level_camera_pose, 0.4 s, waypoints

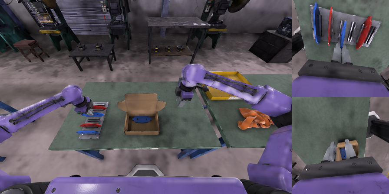R 202 464 347, 0 100 0, 2 0 -100, 31. L -368 570 337, -1 100 6, -1 -6 100, 6. Base. Head 0 50. Camera 705, 0 77 64, 100 0 0
R550616337500600500502500400031 L408642334499600506499494600006 B500500500 E500500

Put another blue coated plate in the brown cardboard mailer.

R551616337500600500502500400031 L452639326499595530499470595000 E501500
